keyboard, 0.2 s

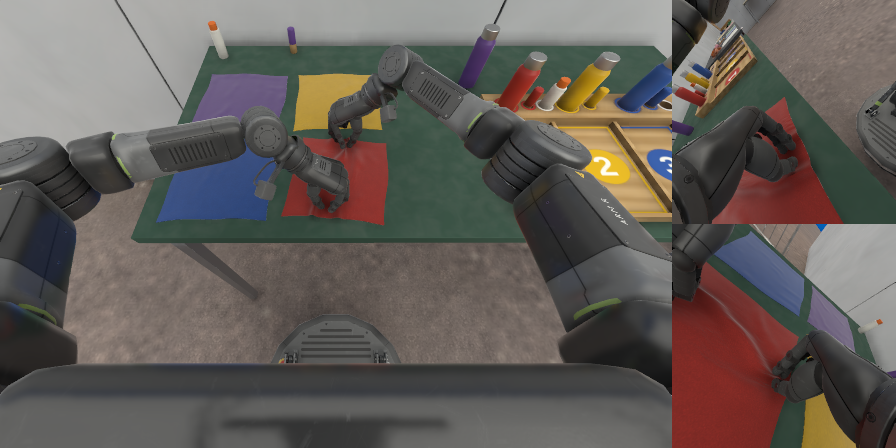R 18 496 505, -3 100 1, -99 -3 11, 4, tips 16 29 125, 23 46 124, 6 49 126, -10 41 66, -21 39 60. L -11 496 310, 4 100 0, -99 4 10, 9, tips 16 -25 124, 24 -47 124, 6 -50 125, -10 -40 66, -21 -39 60. Base. Head 0 57. Camera 1312, 0 88 47, 100 0 0

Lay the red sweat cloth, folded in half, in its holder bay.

R> x3 thumb 3 23 -8 index -3 -10 -5 middle -1 -7 -6 ring 0 0 -3 little 0 0 -3 L> x9 thumb 1 -15 -3 index -2 3 -1 middle -1 3 -3 ring 0 0 -2 little 0 0 -2
